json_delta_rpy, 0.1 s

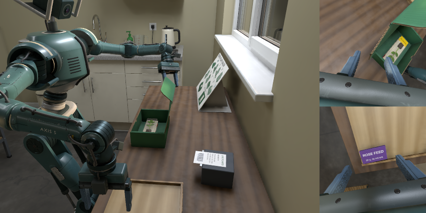R 420 -573 124, 0 0 -100, 100 5 0, 99. L 530 188 198, 20 -60 -78, -84 -51 18, 54. Base. Camera 619 -1022 618, -12 90 -41, 99 12 -2

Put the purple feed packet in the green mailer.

{"right": {"position": {"x": 0.0, "y": -2.1, "z": -4.0}}}
